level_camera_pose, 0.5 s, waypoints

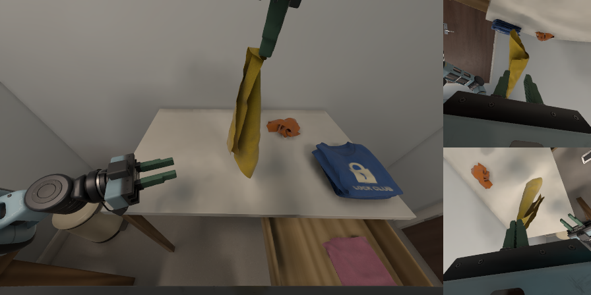R 73 54 276, 0 93 38, -38 35 -86, 2. L -126 293 214, 93 7 37, -37 1 93, 31. Base. Head 0 46. Camera 1293, 0 72 70, 100 0 0
R518514319500593538462535414002 L468573303593507537463501593031 B500500500 E500500

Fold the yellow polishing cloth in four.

R518514319500592539439531427004 L471573306593507537463501593031
